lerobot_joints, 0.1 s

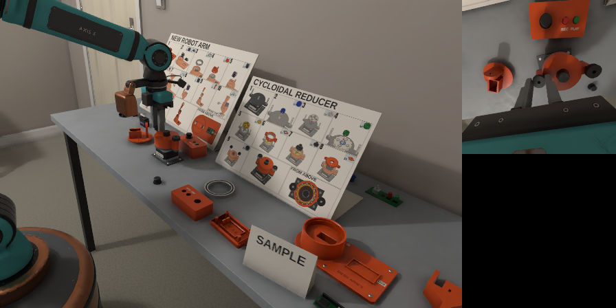R joints 33 -6 118 0 68 167, 489 -279 99, 0 0 -100, -35 -94 0, 25. Camera -304 -900 508, 81 36 -45, 43 -90 5
{"j1.pos": 33.2, "j2.pos": -6.0, "j3.pos": 117.8, "j4.pos": 0.2, "j5.pos": 68.0, "j6.pos": 167.2, "grip.pos": 22}

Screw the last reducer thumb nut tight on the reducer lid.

{"j1.pos": 33.2, "j2.pos": -6.0, "j3.pos": 117.7, "j4.pos": 0.2, "j5.pos": 68.1, "j6.pos": 167.2, "grip.pos": 36}
